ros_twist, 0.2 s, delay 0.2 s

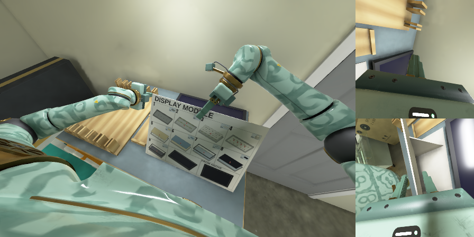R 401 55 236, -44 44 -79, 87 -2 -50, 40. L 495 342 161, 83 1 -55, 55 1 83, 0. Base. Head 22 51. Camera 106 29 558, 58 24 -78, 37 -93 0

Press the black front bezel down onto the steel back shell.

right_twist: {linear: {x: 0.015, y: -0.015, z: 0.029}, angular: {x: 0.00, y: 0.00, z: 0.00}}
right_gripper: {position: 0.040}
left_twist: {linear: {x: 0.018, y: -0.006, z: 0.005}, angular: {x: -0.11, y: 0.10, z: -0.02}}
left_gripper: {position: 0.000}
cmd_vel: {linear: {x: 0.000, y: 0.000}, angular: {z: 0.00}}
head: {pan: 0.00, tilt: 0.00}
